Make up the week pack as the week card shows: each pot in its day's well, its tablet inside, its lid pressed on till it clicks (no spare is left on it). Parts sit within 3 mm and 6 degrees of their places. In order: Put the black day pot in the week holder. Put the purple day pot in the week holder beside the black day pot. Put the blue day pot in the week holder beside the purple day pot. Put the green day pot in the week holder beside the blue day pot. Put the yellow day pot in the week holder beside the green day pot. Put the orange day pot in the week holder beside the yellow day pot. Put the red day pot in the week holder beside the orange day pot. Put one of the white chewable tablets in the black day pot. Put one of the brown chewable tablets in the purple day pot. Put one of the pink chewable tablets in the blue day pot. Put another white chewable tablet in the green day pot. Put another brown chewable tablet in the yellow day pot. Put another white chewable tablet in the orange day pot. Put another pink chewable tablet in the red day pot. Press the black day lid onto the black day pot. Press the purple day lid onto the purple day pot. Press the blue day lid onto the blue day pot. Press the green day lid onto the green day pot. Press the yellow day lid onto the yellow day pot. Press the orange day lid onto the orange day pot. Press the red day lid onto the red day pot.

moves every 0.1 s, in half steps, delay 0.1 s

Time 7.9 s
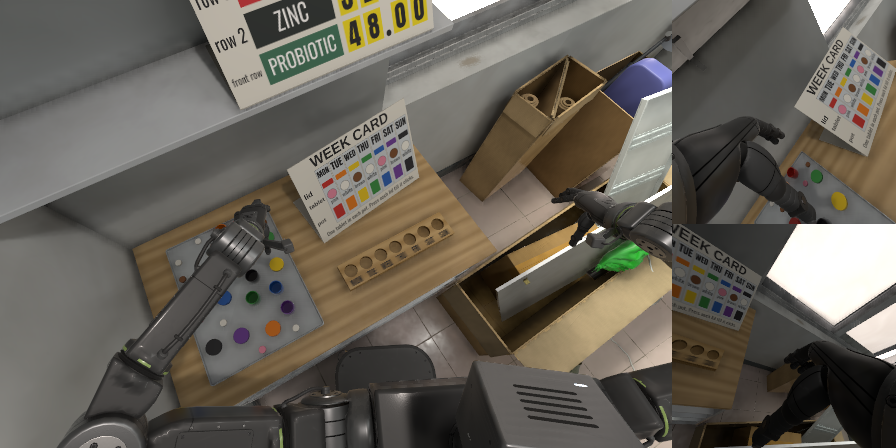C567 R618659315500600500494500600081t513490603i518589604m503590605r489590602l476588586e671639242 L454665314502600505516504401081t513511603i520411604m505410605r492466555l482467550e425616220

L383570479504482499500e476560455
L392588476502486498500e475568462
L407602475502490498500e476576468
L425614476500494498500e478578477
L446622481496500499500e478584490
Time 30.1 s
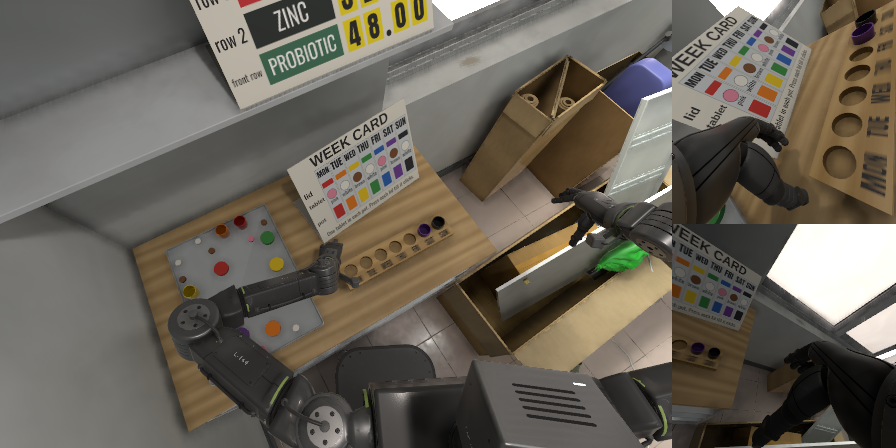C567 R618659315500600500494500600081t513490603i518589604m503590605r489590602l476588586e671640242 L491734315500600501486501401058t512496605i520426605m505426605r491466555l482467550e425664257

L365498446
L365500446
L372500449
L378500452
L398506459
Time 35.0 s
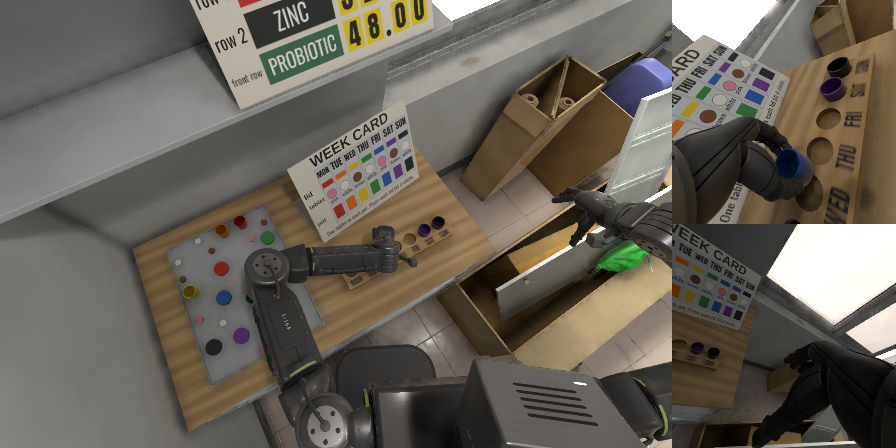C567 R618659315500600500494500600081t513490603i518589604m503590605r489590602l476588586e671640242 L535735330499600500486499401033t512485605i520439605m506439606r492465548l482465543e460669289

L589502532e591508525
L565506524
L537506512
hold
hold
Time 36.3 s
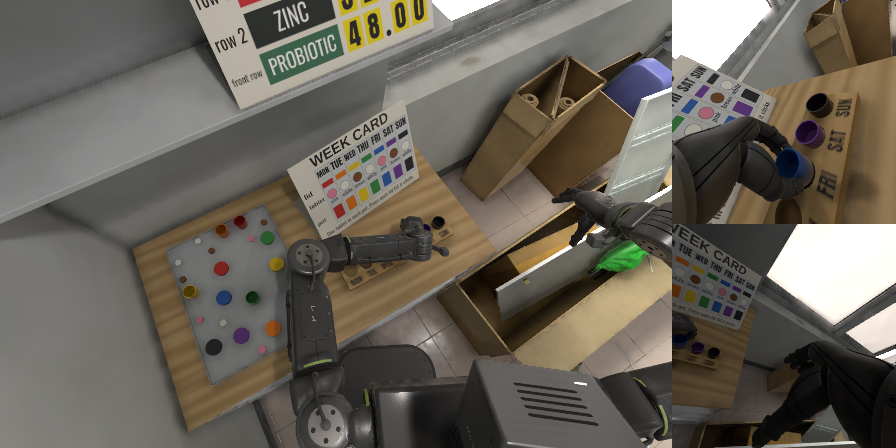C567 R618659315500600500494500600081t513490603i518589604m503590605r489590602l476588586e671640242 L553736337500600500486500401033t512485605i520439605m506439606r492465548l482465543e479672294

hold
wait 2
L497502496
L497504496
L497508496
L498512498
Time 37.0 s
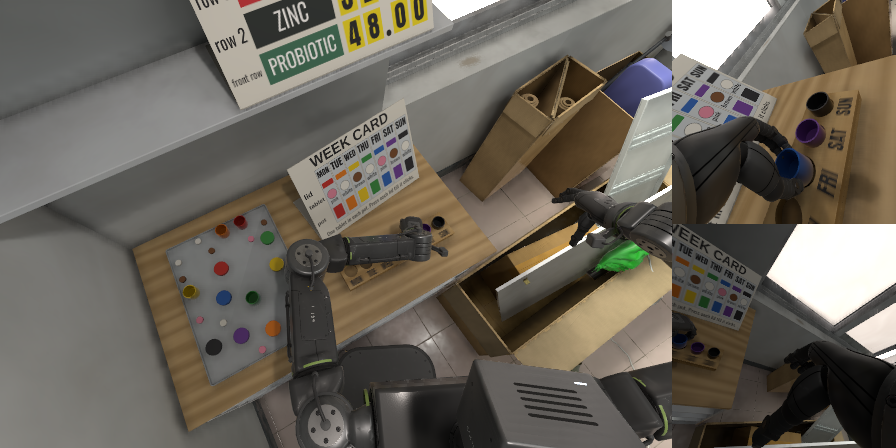C567 R618659315500600500494500600081t513490603i518589604m503590605r489590602l476588586e671640242 L553737337500600500486500401033t512485605i520439605m506439606r492465548l482465543e478672294

L500514498
L500514498
L500512498
L498512498
L498510498
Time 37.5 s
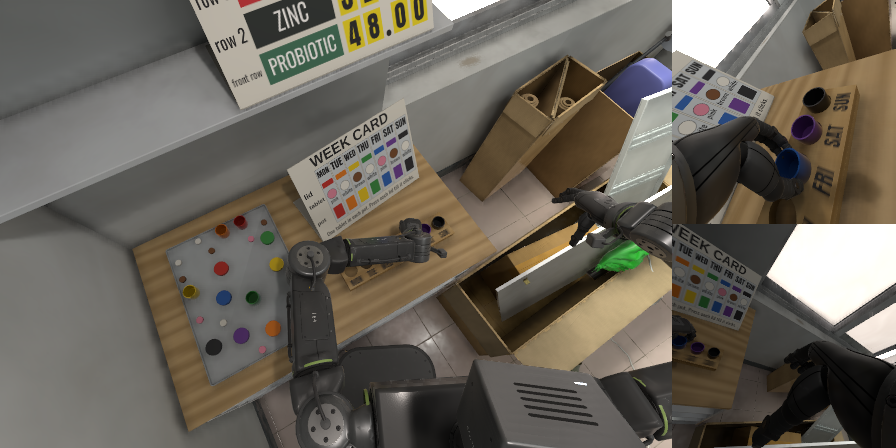C567 R618659315500600500494500600081t513490603i518589604m503590605r489590602l476588586e671640242 L553740337500600500486500401033t512485605i520439605m506439606r492465548l482465543e479674294

hold
hold
hold
L498498498t502486497i499507499m499507498r500499499l500500499
L498496498t501493499i500503500m500503499r500499500
Lt500501500i500499500m501500500r500501500l500500501
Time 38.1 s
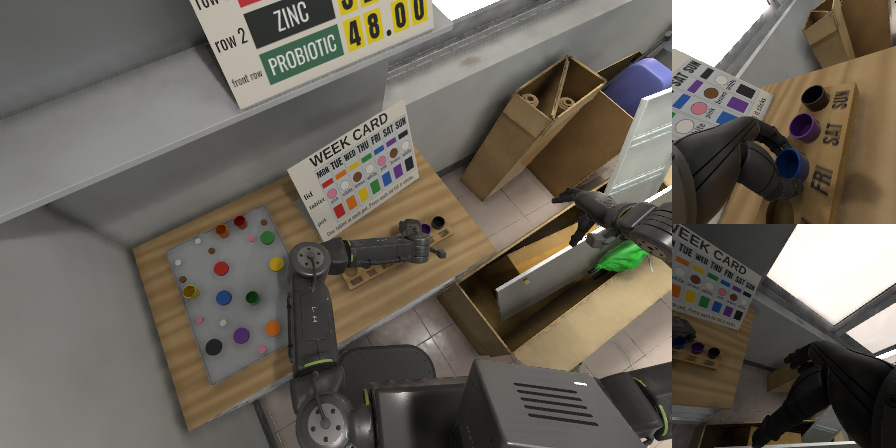C567 R618659315500600500494500600081t513490603i518589604m503590605r489590602l476588586e671640242 L553741337500600500486500401033t512485605i520439605m505439606r492465548l482465543e479675294

Lm501499500r500501500l500500501
L500494498t500502500i500498500m500498500
L500488498t500502500i500498500m500498500
L499470496t500504500i500496500m500496500
L493458495t500508500i500491500m500490500r500500502l500500501
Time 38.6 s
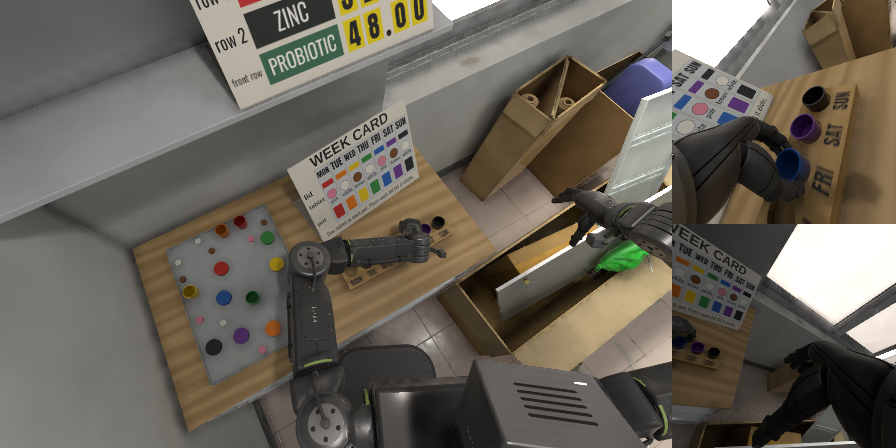C567 R618659315500600500494500600081t513490603i518589604m503590605r489590602l476588586e671640242 L553740337500600500486500401038t513488605i521437606m506437606r492466547l481465544e479674294

L472462489500498500500t500508500i499490500m500489500r500500504l501502504e469476499
L444478479500496500500l501501503e448480493
L411492466500494500500t500502500e420486481
L387498456500494500500r500499503l500500501e397488469
L372498451498492500500i500499500l500500501e383490455
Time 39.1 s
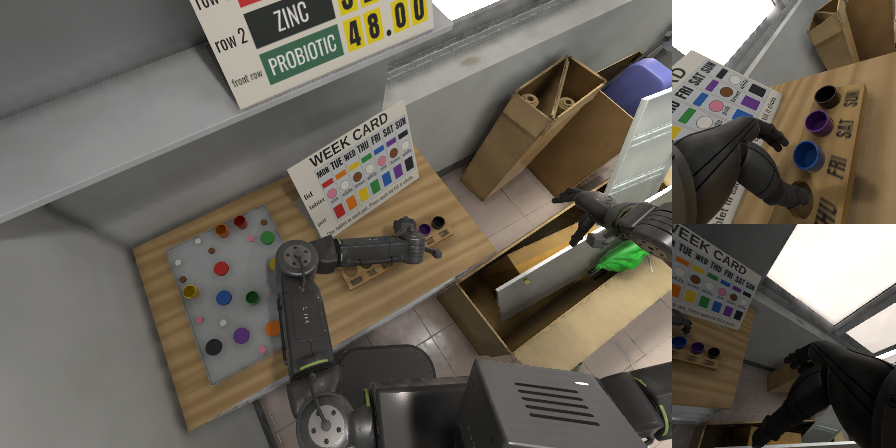C567 R618659315500600500494500600081t513490603i518589604m503590605r489590602l476588586e671640242 L546734334500600500487500401058t513496605i520426606m506426606r492466551l482466547e471670293

L367498447498492500500r500500503l500500501e383490445
L365500446498490500500l500500501e386486436
L365500446498490500500l500500501
L365500448500490500500r500501501l500500501
L365500446498490500500l500500501
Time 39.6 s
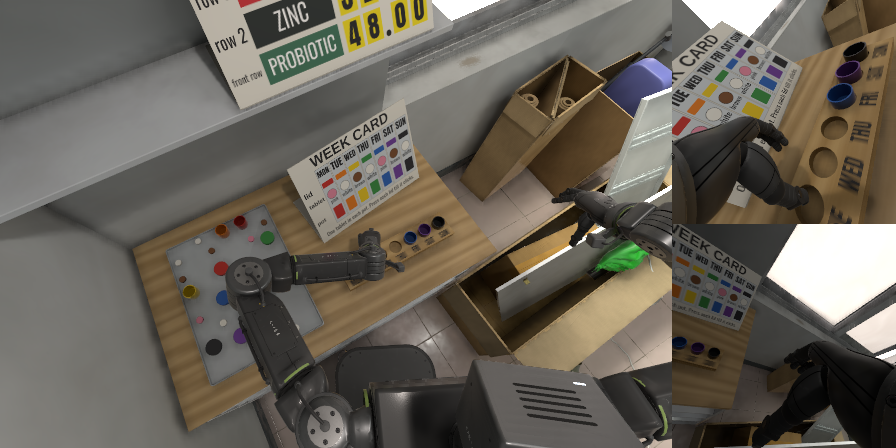C567 R618659315500600500494500600081t513490603i518589604m503590605r489590602l476588586e671640242 L519734324500600500493500400058t513496605i520425606m506425606r492466555l482467548e447668281

L365500446498492500500e403480397
L365500446498492500500l501501501e410476387
L365500448500490500500e421476382
L367500447500490502500e428474374
L367500447500490502500
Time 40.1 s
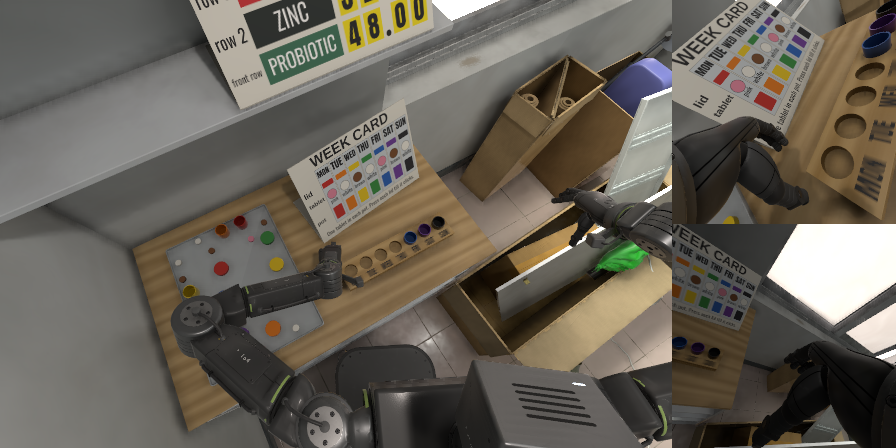C567 R618659315500600500494500600081t513490603i518589604m503590605r489590602l476588586e671640242 L491734314501600500500500400058t513496605i520425606m506425606r492467555l482467550e426664259

L367500447498490500500
L367500447498490500500
L367500447500492500500
L367500447500492500500
L367498447500492500500
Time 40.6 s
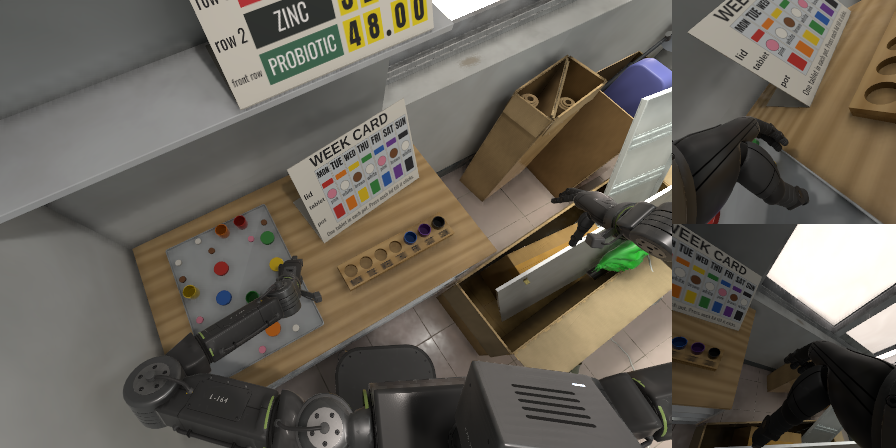C567 R618659315500600500494500600081t513490603i518589604m503590605r489590602l476588586e671640242 L463734303500600500507500400058t513496605i520425606m506425606r492467555l482467550e416659230

L367498447500490500500
L372500449500490502500
L389514456500492502500
L413526466500494502500
L446526479
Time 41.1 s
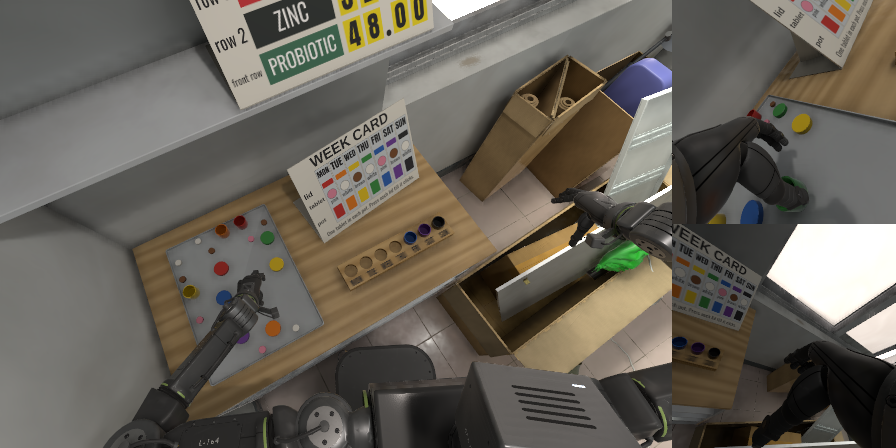C567 R618659315500600500494500600081t513490603i518589604m503590605r489590602l476588586e671640242 L436735293500600500513500401058t513496605i520425606m506425606r492467555l482467550e416655207

Le503502493
hold
hold
hold
hold
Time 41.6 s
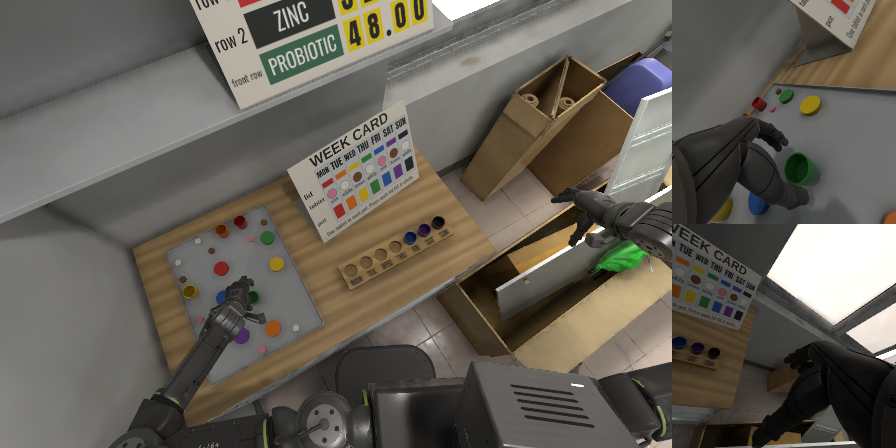C567 R618659315500600500494500600081t513490603i518589604m503590605r489590602l476588586e671640242 L429738290500600500514500401058t513496605i520425606m506425606r492467555l482467550e417655205

hold
hold
L504500499
hold
hold
hold
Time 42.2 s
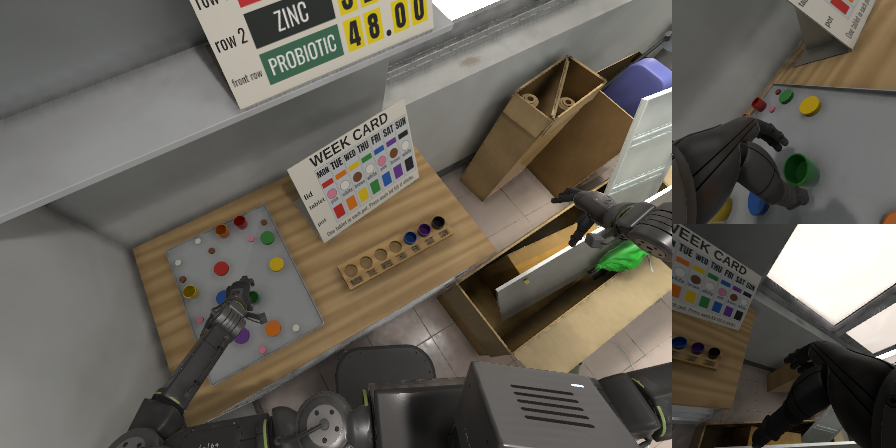C567 R618659315500600500494500600081t513490603i518589604m503590605r489590602l476588586e671640242 L430738290500600500514500401058t513496605i520425606m506425606r492467555l482467550e416655205

hold
L500516498t500496500i500504500m499506500
L501530496t500490500i500510500m499511500
L501530496t500489500i500511500m500512500
L500520498t500490500i500511500m500511500
L500510498t500492500i500505500m500506500
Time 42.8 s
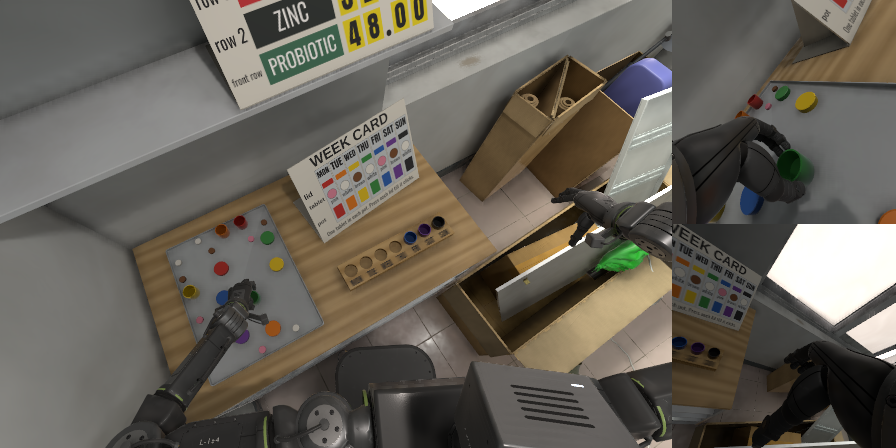C567 R618659315500600500494500600081t513490603i518589604m503590605r489590602l476588586e671640242 L430742290500600500514500401039t513487605i520435606m505436606r492467555l482467550e416656207

Lt500501500i500501500m500501500
Lt500495499i500502499m500503498
L500500498t501489498i500505499m500506498r500500498l500500498
L500494498t501485497i499507499m500508498
L504484499m500507498r500500497l501500498
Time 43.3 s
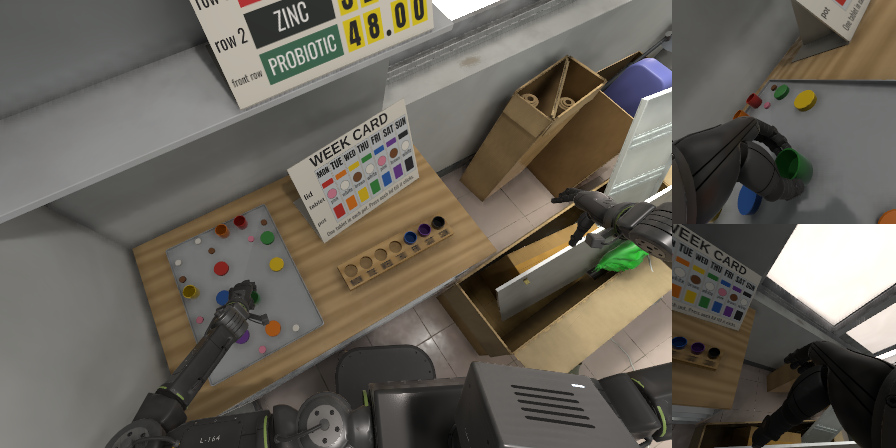C567 R618659315500600500494500600081t513490603i518589604m503590605r489590602l476588586e671640242 L430743290500600500514500401035t513486605i520438605m505438605r492467555l482467549e416656208

L528462507500502500500t501484497i499508499m500509498l501500498
L554444517500504500500m500510497r500500498
L586450530500508500500r500500498l500500498
L610470538500510500500r500500498l500500498
L625488544500512500500
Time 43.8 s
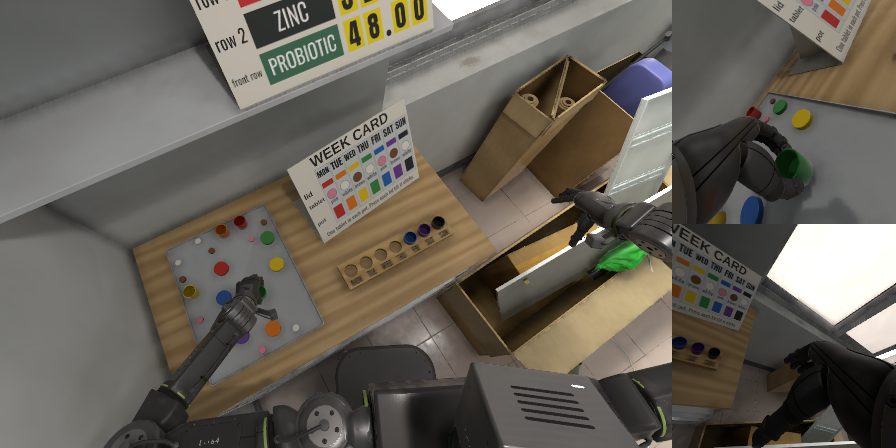C567 R618659315500600500494500600081t513490603i518589604m503590605r489590602l476588586e671640242 L439736294500600500511500401034t513485605i520439606m506439605r492467551l483467546e416656208

L632496547500514500500r500500498l500499498
L634498546500514498500e504520621
L633498544502514498500e513516628
L631496545502514500500t500484497r500499499l500499499
L631498545502514500500
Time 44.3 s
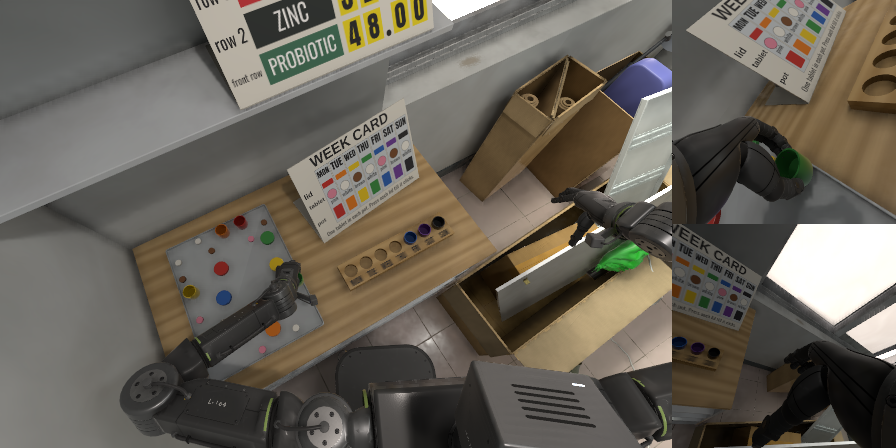C567 R618659315500600500494500600081t513490603i518589604m503590605r489590602l476588586e671639242 L467735304500600500502500400034t513485605i520439606m506439605r492467549l482466544e416660230

L631498545500514500500
L631498545500512500500r499499499l500499499e559520634
L631498545500512498500e571516630
L633498544502514498500
L633498544502514500500
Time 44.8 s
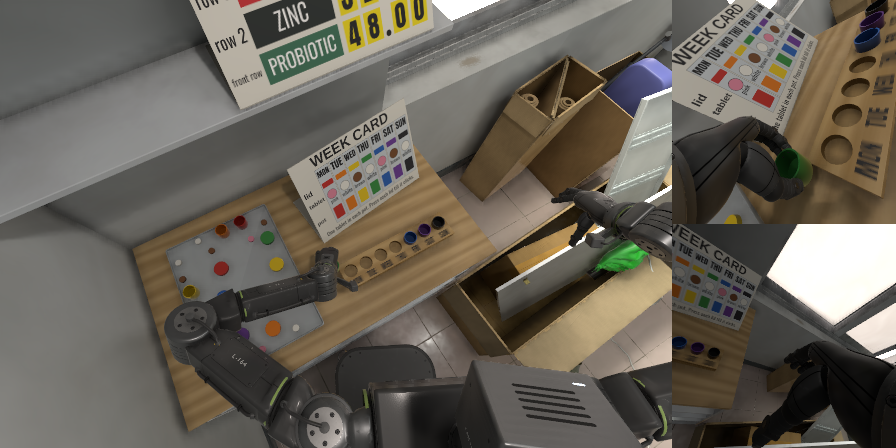C567 R618659315500600500494500600081t513490603i518589604m503590605r489590602l476588586e671639242 L494735314500600499493499400034t512485605i520439606m506439605r491465548l482465543e426664258

L633498544502514500500t501484497m499509498r500499499
L631498545500512500500e602516596
L631498545502512498500e606508588
L631498545502514498500e608508577
L627498543502514500500
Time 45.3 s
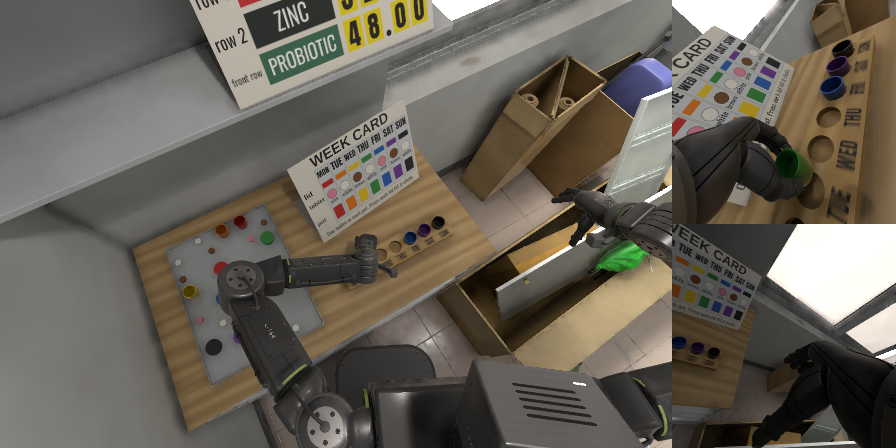C567 R618659315500600500494500600081t513490603i518589604m503590605r489590602l476588586e671640242 L522735324500600499483499401034t513485605i520439606m505439606r492465547l482465542e445667280

L610502536502512500500
L584504528
L549506516502506498500
L522504508
hold
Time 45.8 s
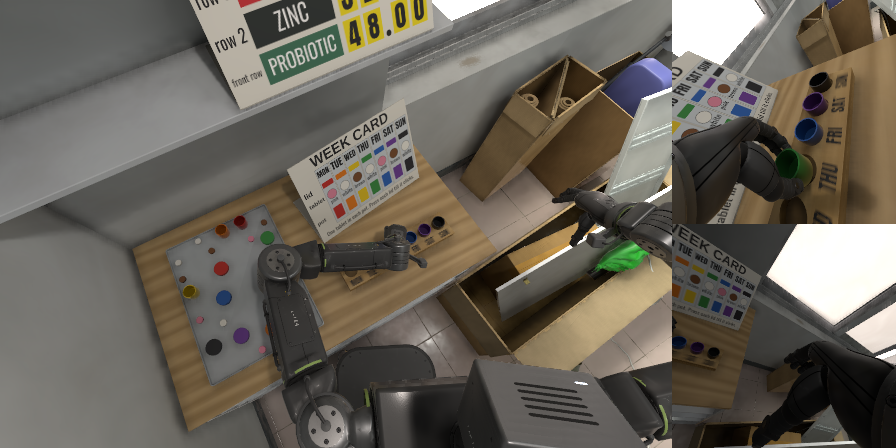C567 R618659315500600500494500600081t513490603i518589604m503590605r489590602l476588586e671640242 L541736330500600500477500403034t513485605i520439606m505439606r492465547l482465542e464670290

L500498500
hold
hold
hold
hold
L493498497
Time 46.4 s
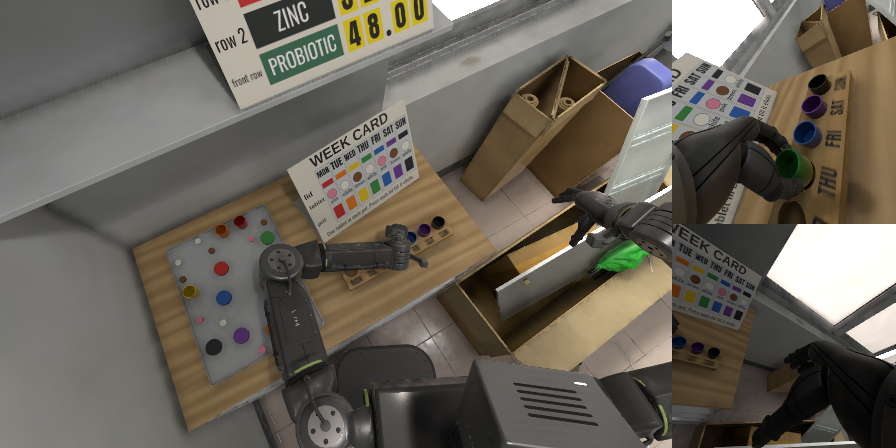C567 R618659315500600500494500600081t513490603i518589604m503590605r489590602l476588586e671640242 L542736331500600500476500403034t513485605i520439606m505439606r492465547l482465542e464670291

hold
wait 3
L500500498
L500502498
L500506498
L500510498
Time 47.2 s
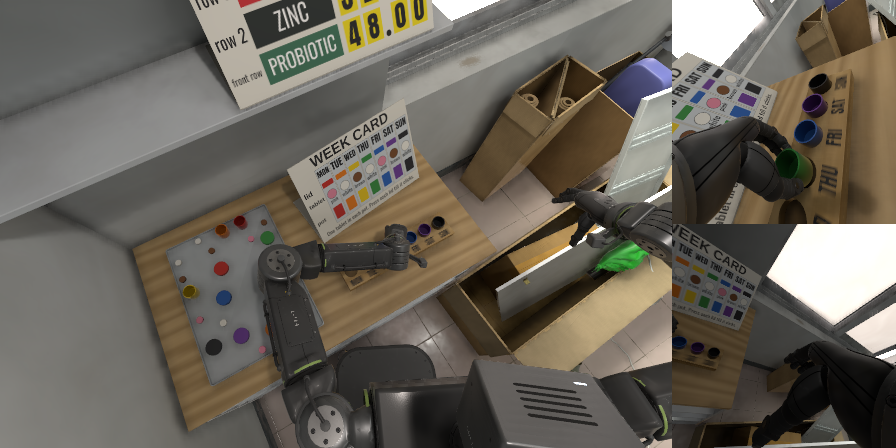C567 R618659315500600500494500600081t513490603i518589604m503590605r489590602l476588586e671640242 L541736331500600500476500403034t513485605i520439606m505439606r492465547l482465542e464670290

L500512498
L498512498
L498514498
L498514498
L498514498e509502503
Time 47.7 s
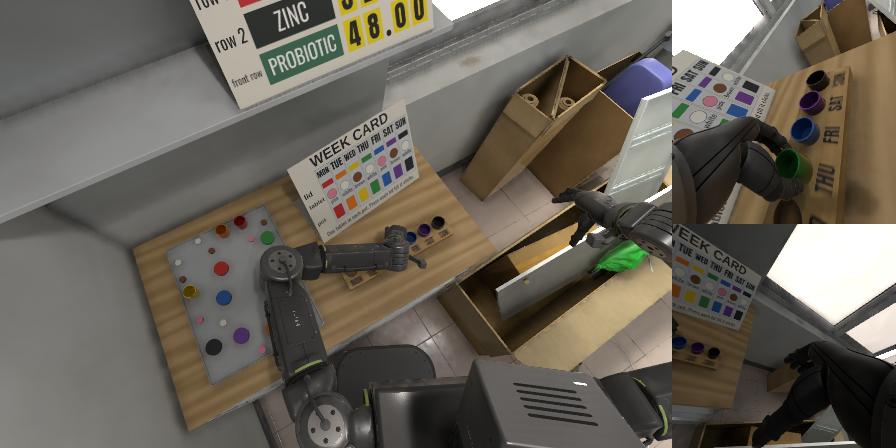C567 R618659315500600500494500600081t513490603i518589604m503590605r489590602l476588586e671640242 L541739331500600500476500403034t513485605i520439606m505439606r492465547l482465542e465672290

L498510498e507498503
L500506498e507498503
Le504502501
hold
hold
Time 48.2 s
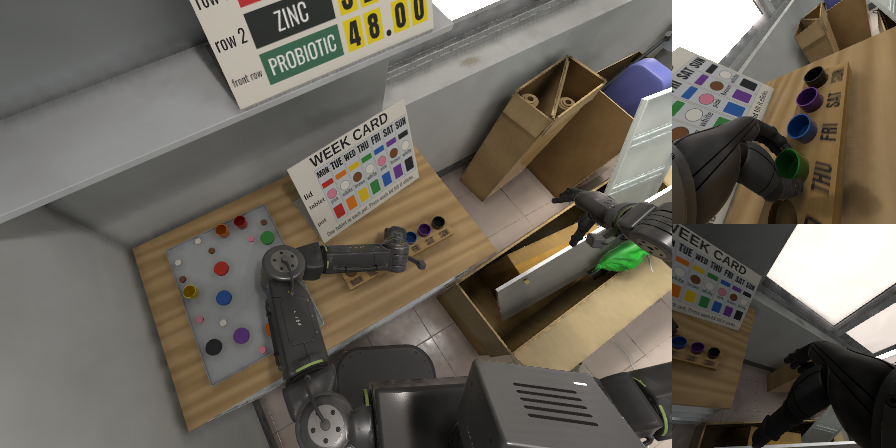C567 R618659315500600500494500600081t513490603i518589604m503590605r489590602l476588586e671640242 L541741331500600500476500403034t512485605i520439606m505439606r492465547l482465542e465672290

L498498498t501491499i500504499m500505499
Lt500499500i500501500m500501500
Lt500501500i500499500m500499500
Lt500501500i500498500m500498500
L498494498t500501500i500497500m500498500
L498488498t500502500i500497500m500497500
L498470498t500507500i500492500m500492500r500501502l500501501
L495456497500498500500t500510500i500489500m500489500r500501505l500502504
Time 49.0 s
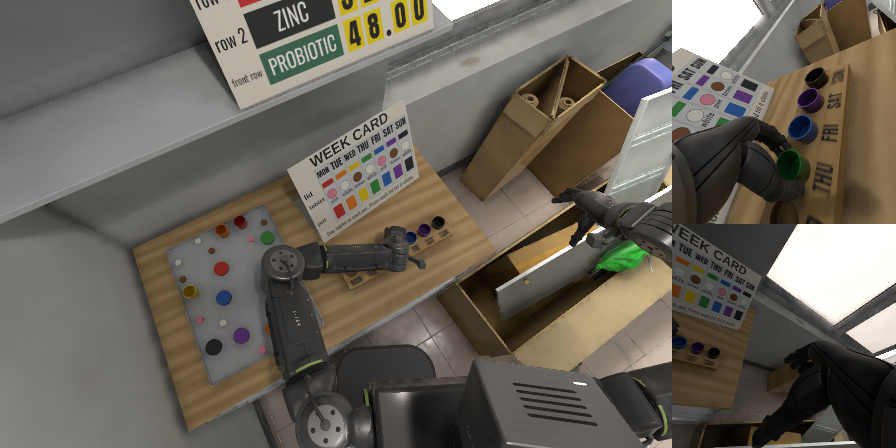C567 R618659315500600500494500600081t513490603i518589604m503590605r489590602l476588586e671640242 L541740331500600500476500403040t513488605i520435606m505435606r492465547l482465542e465672290

L479462493500496500500t500507500m500491500r500501504
L455476487500492500500m500495499l501501505
L424492480500486500500r500500502e439488474
L399496477500482500500l500500503
L378498472498478500500r500500502
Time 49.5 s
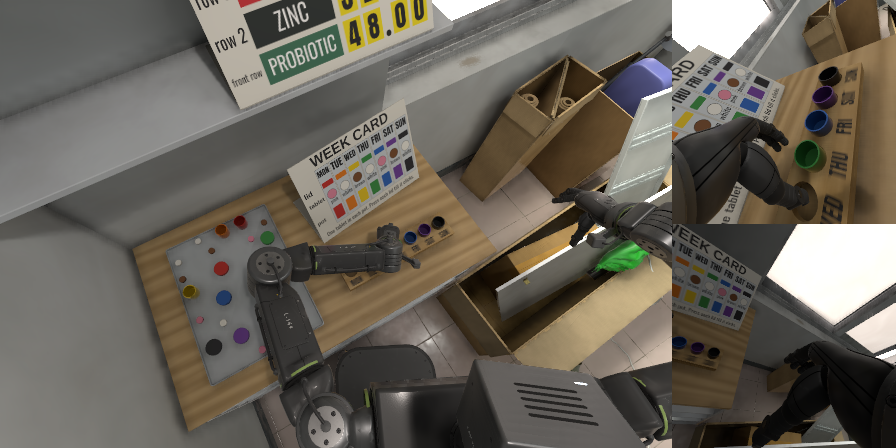C567 R618659315500600500494500600081t513490603i518589604m503590605r489590602l476588586e671640242 L533734329500600500481500402059t512496605i520425606m505425605r492466552l482467548e459669289

L365500468498476500500r500500502
L358500465498474500500e402488425
L356500466500474502500r500500502l501500501e405482419
L356500466500474502500e410480412
L357500467500474500500e417482405
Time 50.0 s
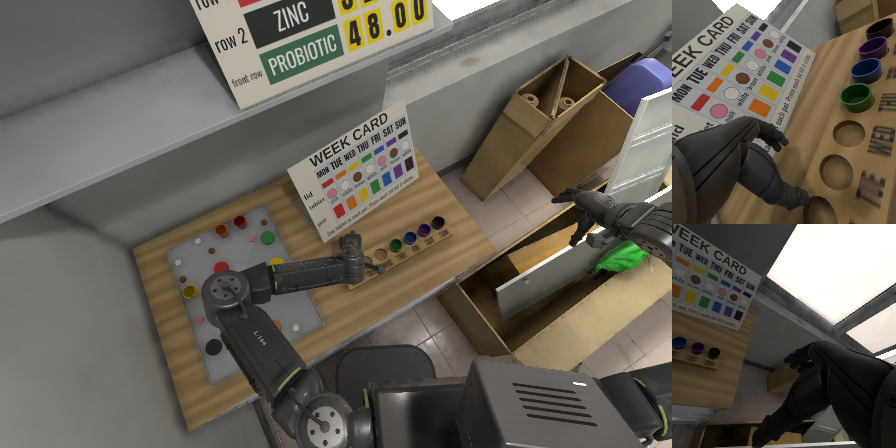C567 R618659315500600500494500600081t513490603i518589604m503590605r489590602l476588586e671640242 L505734323500600500499500400059t512496605i520425606m505425605r492466555l482467550e439666275

L356500466498474500500e424480399
L356500466498474500500
L356500466498474502500
L356500466500474502500
L356500466500474502500
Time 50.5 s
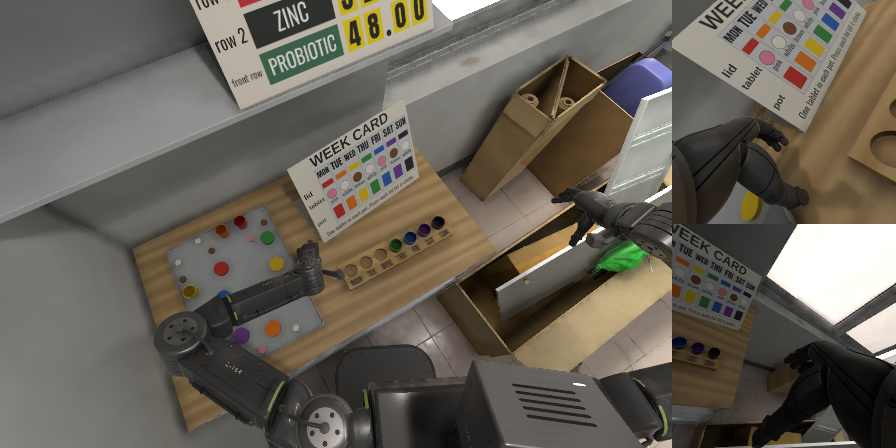C567 R618659315500600500494500600081t513490603i518589604m503590605r489590602l476588586e671640242 L475734316500600500517500402059t512496605i520425606m505425605r492466555l482467550e423662253

L356500466500474500500
L357498467500474500500
L359498467500474500500
L359498467500474502500
L358498465500474502500
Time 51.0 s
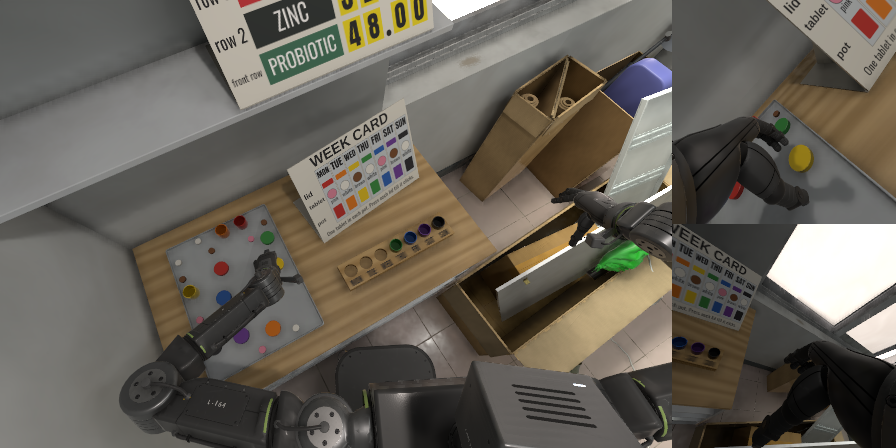C567 R618659315500600500494500600081t513490603i518589604m503590605r489590602l476588586e671640242 L445734309501600500535500406059t512496605i520425606m505425605r492466555l482467550e416659231

L356500466500472502500
L358498465500472500500
L359498467500474500500
L359498467500474502500e503496459
L359498467500474502500e505498469
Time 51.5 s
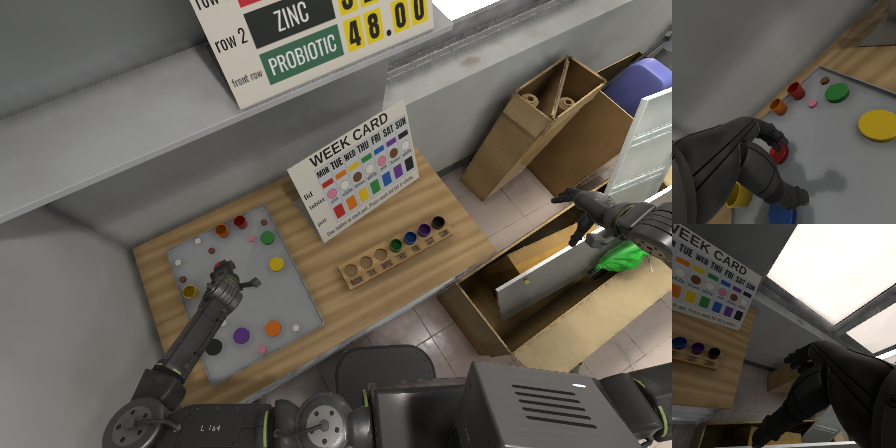C567 R618659315500600500494500600081t513490603i518589604m503590605r489590602l476588586e671639242 L416734303501600500552499415059t512496605i520425606m505425605r492466555l482467550e415656217

L359498467500474502500e505502479
L367498468500476502500
L379500470500478502500
L405514476500482502500
L430526483500486502500
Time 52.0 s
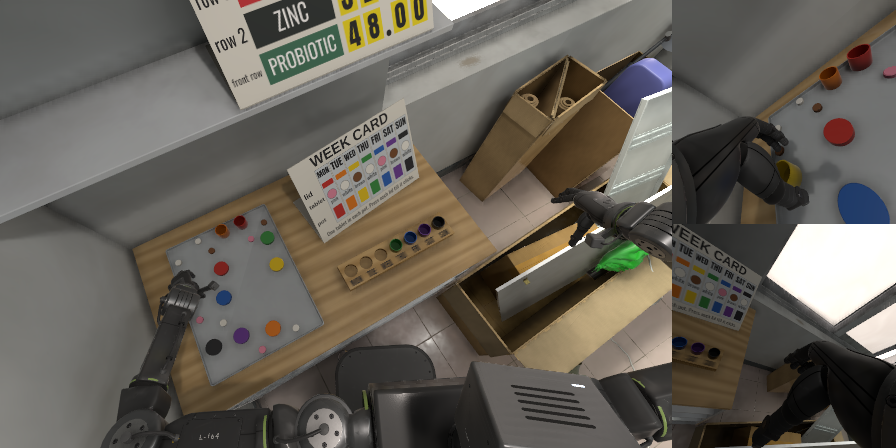C567 R618659315500600500494500600081t513490603i518589604m503590605r489590602l476588586e671639242 L388735296501600500566500425059t512496605i520425606m505425605r492466555l482467550e415656213

L460524491
hold
hold
hold
hold
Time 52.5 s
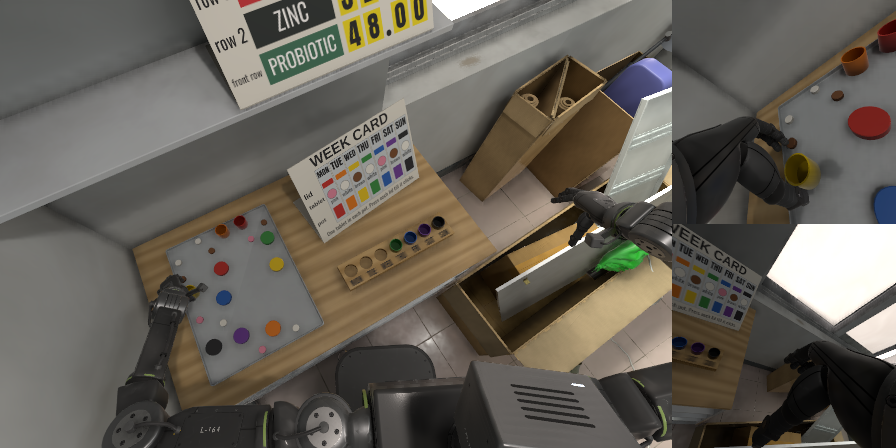C567 R618659315500600500494500600081t513490603i518589604m503590605r489590602l476588586e671639242 L380738295500600500570500428059t512496605i520425606m505425605r492466555l482467550e415657215

hold
hold
L504500499
hold
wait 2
L504514497t500499500i500501500m500502500
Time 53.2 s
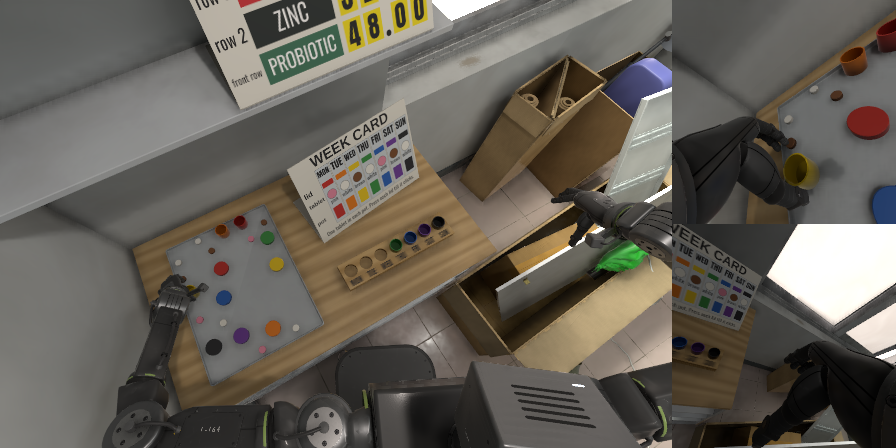C567 R618659315500600500494500600081t513490603i518589604m503590605r489590602l476588586e671639242 L381738295500600500570500428059t512496605i520425606m505425605r492466555l482467550e415657215

L504530497t500494500i500506500m500508500
L501532496t500490500i500511500m500512500
L502522498t500490500i500511500m500512500
Lt500490500i500511500m500507500
L502502498t500492500i500506500m500505500
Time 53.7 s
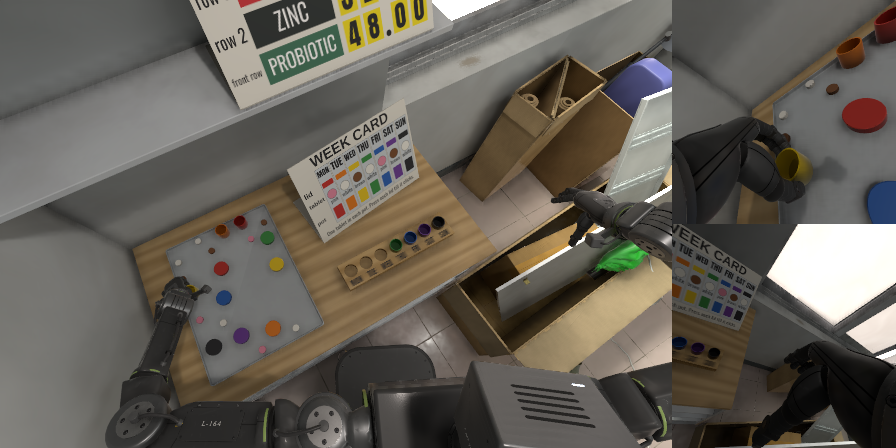C567 R618659315500600500494500600081t513490603i518589604m503590605r489590602l476588586e671639242 L381743295500600500570500428038t513487605i520436606m505437605r492466555l482467550e415658218

Lt500500499i500502500m500501500
Lt501495499i499504499m500504499r500500499l500500499
L500494498t501489498i499506498m500507498r500500497l500500498
L504484499t501485497i499507498
L521460503500504500500t501483497i499508498m500508498l501500498
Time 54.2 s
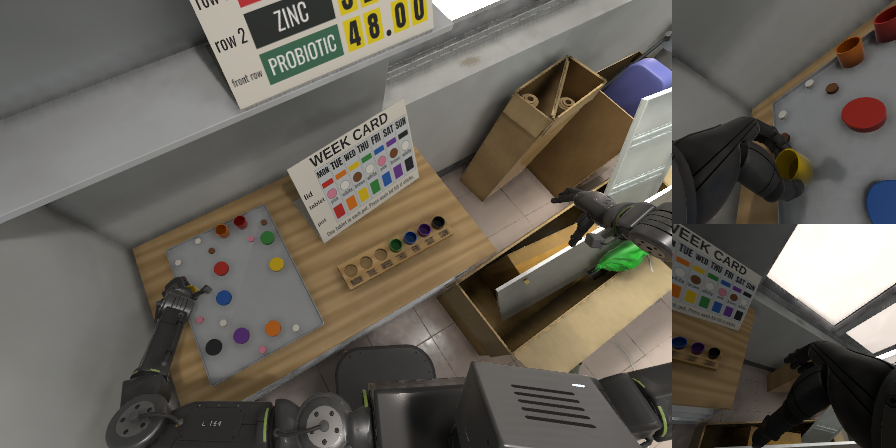C567 R618659315500600500494500600081t513490603i518589604m503590605r489590602l476588586e671639242 L381743295500600500570500428034t513486605i520439605m505440605r492466554l482467549e415658218

L546442506500508500500t501484497r500500498l501500498
L575448514500514500500r500500498
L600468517500520500500r500500498l500500498
L621488522500524498500
L634496526500526498500r500500498l500500498
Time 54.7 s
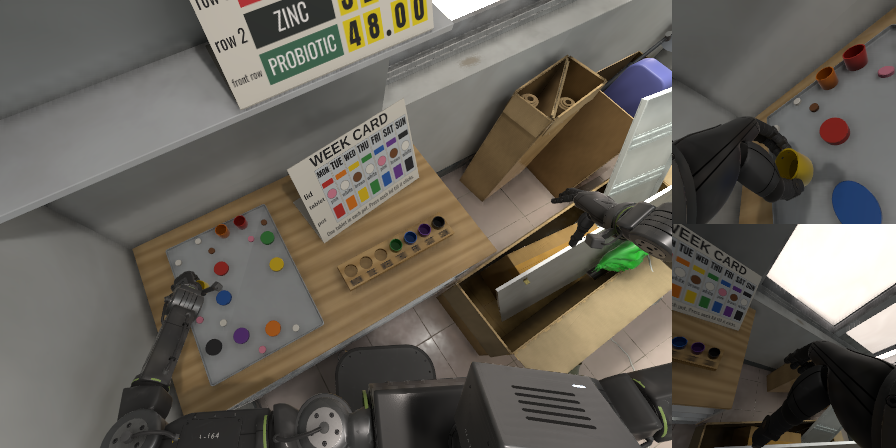C567 R618659315500600500494500600081t513490603i518589604m503590605r489590602l476588586e671639242 L394735297499600500564500423033t513485604i520439605m505440605r492466551l483467546e415656213

L640498527500528498500
L644498526500528500500
L644498526500528500500r500499498l500499498
L644500526500528498500
L644500524500528498500
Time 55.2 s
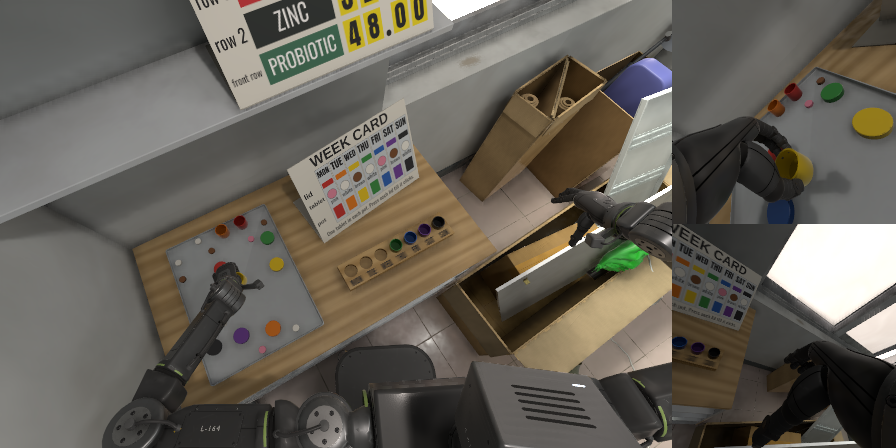C567 R618659315500600500494500600081t513490603i518589604m503590605r489590602l476588586e671639242 L423735303499600500547500412033t513485604i520439605m505440605r492466548l482466544e415657217

L644500524500530498500
L642498525500530498500e505514576
L642498527502528498500r499499499l500499500e510512585
L642498527502528500500e516512595
L642498525500528500500e523514602
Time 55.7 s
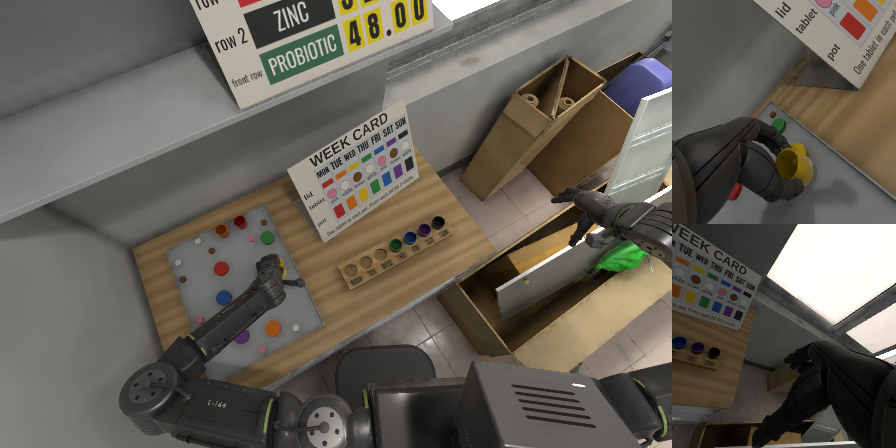C567 R618659315500600500494500600081t513490603i518589604m503590605r489590602l476588586e671639242 L453735309500600500528500404033t513485604i520439605m505440605r492465547l482465543e416659230

L642498525500528500500e530512606
L642498525500528498500
L642500525500528498500
L642500525500528498500
L642500525500528500500e567518608
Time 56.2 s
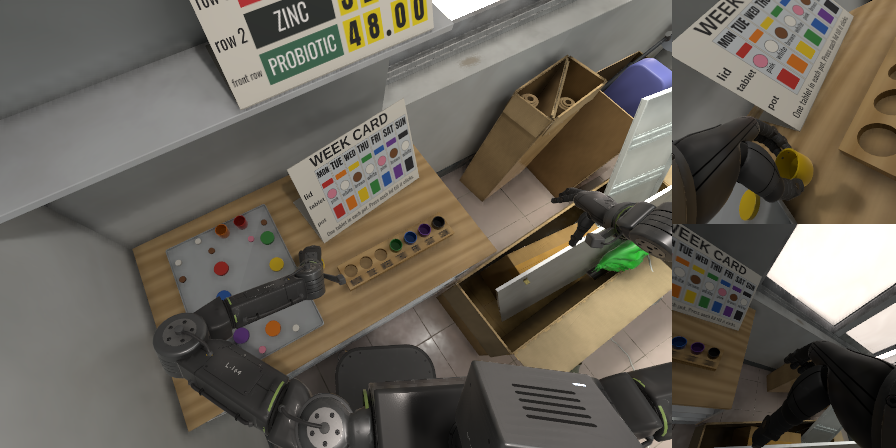C567 R618659315500600500494500600081t513490603i518589604m503590605r489590602l476588586e671639242 L483735315500600500508500400033t513485604i520439605m505440605r491464547l482465543e423662253

L642498527502528500500e577516607
L642498527502528500500e582514600
L640498525502528498500e591514592
L634496524500528498500
L621498520500524498500
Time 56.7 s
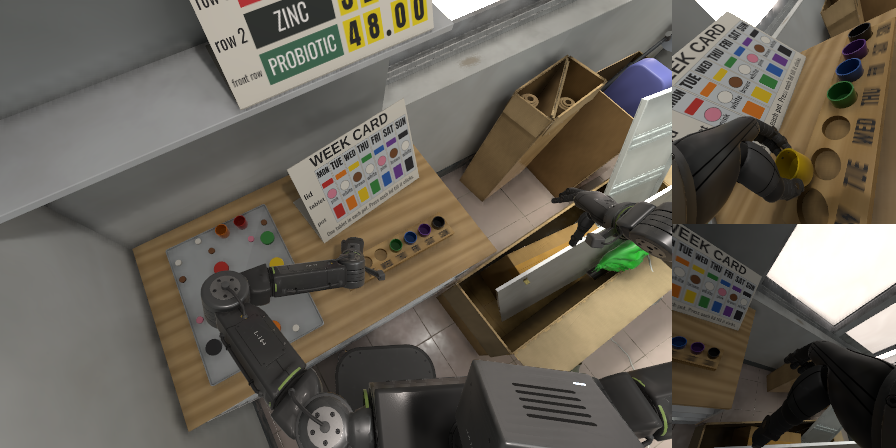C567 R618659315500600500494500600081t513490603i518589604m503590605r489590602l476588586e671640242 L512735321499600500488500401033t513485604i520439605m505440605r491464547l482465543e439666275

L596502516500520498500
L571506510502514500500
L539506505
hold
L504500499
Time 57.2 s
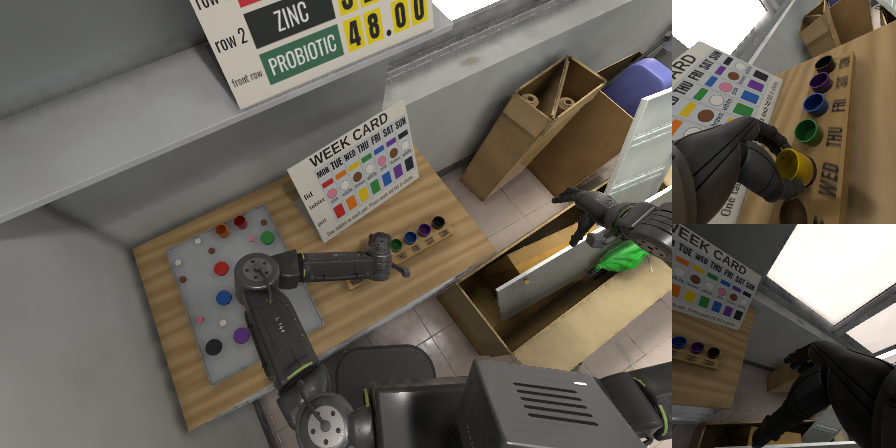C567 R618659315500600500494500600081t513490603i518589604m503590605r489590602l476588586e671640242 L529736324499600500477500403033t513485604i520439605m505440605r491464547l482465543e453669285

hold
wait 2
Lt500485497m500508497r500499500
hold
L495500497
hold
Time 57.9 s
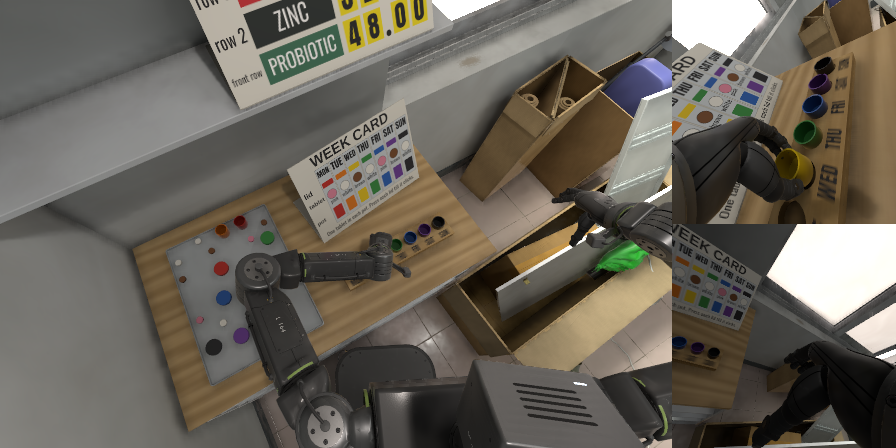C567 R618659315500600500494500600081t513490603i518589604m503590605r489590602l476588586e671640242 L530736324500600500477500403033t512486604i520440605m505440605r491464547l482465543e453669285

L495500497
hold
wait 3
L500502498
L500504500
L500508500
